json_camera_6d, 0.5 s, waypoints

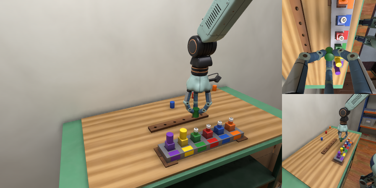R 223 61 725, 5 91 41, -17 41 -89, 20, tips 0 -17 146, 16 10 146, -16 9 146. Base. Camera 1376, -6 -91 -42
{"arm": {"position": [0.223, 0.061, 0.725], "rotation": [0.984, 0.029, -0.178, -0.174, 0.412, -0.894], "gripper": 0.020, "thumb": [0.000, -0.017, 0.146], "index": [0.016, 0.010, 0.146], "middle": [-0.016, 0.009, 0.146]}, "base": [0.000, 0.000, 0.000]}

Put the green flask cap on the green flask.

{"arm": {"position": [0.213, 0.094, 0.683], "rotation": [0.986, -0.110, 0.128, 0.160, 0.382, -0.910], "gripper": 0.005, "thumb": [0.000, 0.003, 0.135], "index": [-0.009, -0.006, 0.129], "middle": [0.009, -0.005, 0.129]}, "base": [0.000, 0.000, 0.000]}
